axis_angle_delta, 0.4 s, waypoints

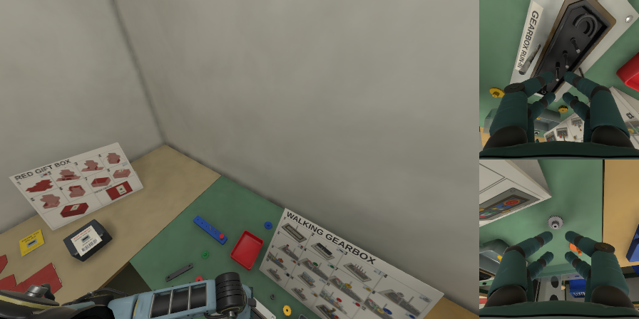R 127 -374 54, -22 22 -95, -70 -72 -1, 17, tips 19 -17 131, 19 17 131, -19 17 131, -19 -17 131. L 214 10 61, 2 -22 -98, 100 10 0, 13, tips 19 14 131, 19 -15 131, -19 -14 131, -19 13 131. Base. Camera 134 15 780, 74 15 -65, 20 -98 0

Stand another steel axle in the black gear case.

right position: 0.0 0.0 0.0; gripper: 1.8; thumb: 0.0 -0.1 0.0; index: 0.0 0.0 0.0; middle: 0.0 0.0 0.0; ring: 0.0 0.1 0.0
left position: -0.1 0.0 1.0; gripper: 1.2; thumb: 0.0 0.0 0.0; index: 0.0 0.1 -0.1; middle: 0.0 0.0 0.0; ring: 0.0 0.0 0.0
base: 0.0 0.0 0.0
